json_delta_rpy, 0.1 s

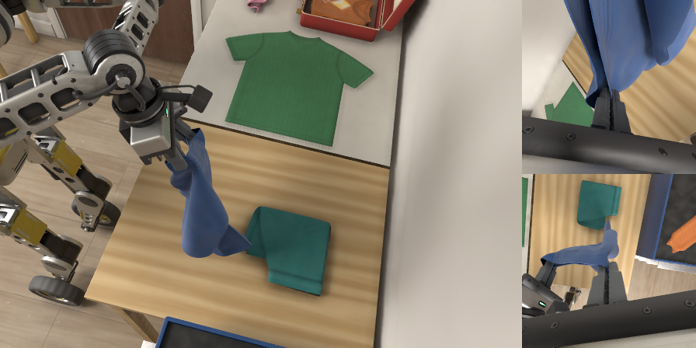R 561 -113 1250, 30 0 -95, 37 -92 11, 3. L 526 25 1104, 62 7 -78, -70 -41 -59, 2. Base. Camera 729 -440 1836, -5 50 -86, 97 23 8

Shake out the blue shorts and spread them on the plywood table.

{"right": {"position": {"x": -2.0, "y": -0.5, "z": -1.6}, "rotation": {"roll": -0.9, "pitch": -0.1, "yaw": 2.5}, "grip": 0.00}, "left": {"position": {"x": -1.0, "y": 3.1, "z": 2.6}, "rotation": {"roll": 1.8, "pitch": 0.9, "yaw": -3.1}, "grip": 0.00}}
